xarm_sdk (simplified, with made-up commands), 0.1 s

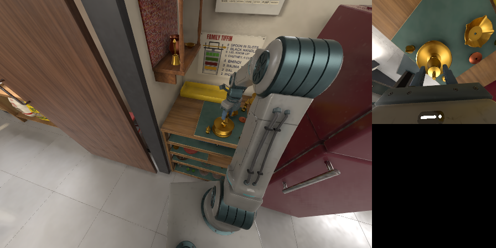R 497 -109 150, 0 0 -100, 56 -83 0, 44. Base. Camera 1 147 671, 65 -2 -76, -4 -100 0
arm.set_servo_cartesian([497.0, -109.2, 149.8, 179.8, 0.0, 34.0])
arm.set_gripper_position(342)
base.move(0.0, 0.0, 0.0)

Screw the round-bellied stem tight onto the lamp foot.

arm.set_servo_cartesian([496.0, -109.0, 149.7, 179.8, 0.0, 62.0])
